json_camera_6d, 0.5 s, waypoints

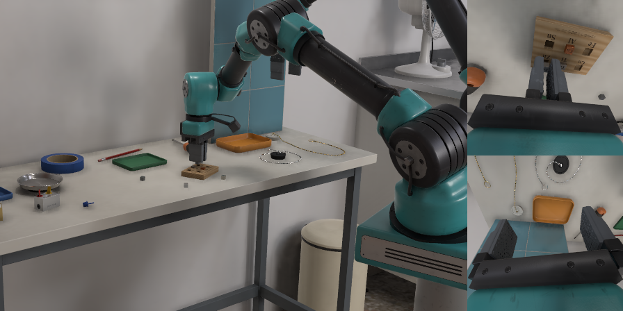R 151 -237 2235, -4 96 27, -53 21 -82, 94. L -96 3 2101, -3 96 27, -40 24 -88, 9. Camera 622, 4 -96 -27
{"right": {"position": [0.151, -0.237, 2.235], "rotation": [0.845, 0.177, -0.504, -0.533, 0.213, -0.819], "gripper": 0.094}, "left": {"position": [-0.096, 0.003, 2.101], "rotation": [0.915, 0.137, -0.379, -0.402, 0.236, -0.885], "gripper": 0.009}}

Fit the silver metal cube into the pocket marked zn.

{"right": {"position": [0.151, -0.237, 2.235], "rotation": [0.845, 0.177, -0.504, -0.533, 0.213, -0.819], "gripper": 0.094}, "left": {"position": [-0.097, 0.009, 2.103], "rotation": [0.915, 0.137, -0.379, -0.402, 0.236, -0.885], "gripper": 0.000}}
